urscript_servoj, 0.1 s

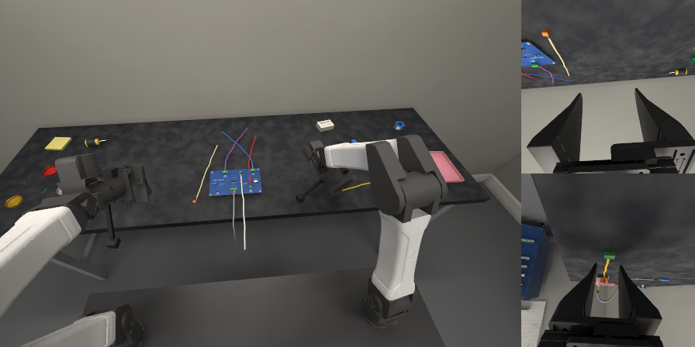R joints 10 29 106 41 135 86, 446 -320 832, 17 -69 -70, 97 23 2, 32. L joints -7 -18 135 13 85 -4, 400 329 962, 77 0 -64, 0 100 0, 75. Head -5 52. Camera 29 -6 1499, 61 -5 -79, -9 -100 0
servoj([0.1826, 0.5139, 1.8537, 0.7091, 2.3578, 1.5022]) # right
rq_move(148) # right
servoj([-0.1242, -0.3216, 2.3644, 0.2253, 1.4750, -0.0741]) # left
rq_move(0) # left
set_head([-0.0859, 0.9118])

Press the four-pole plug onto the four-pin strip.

servoj([0.1829, 0.5249, 1.8594, 0.6898, 2.3578, 1.4921]) # right
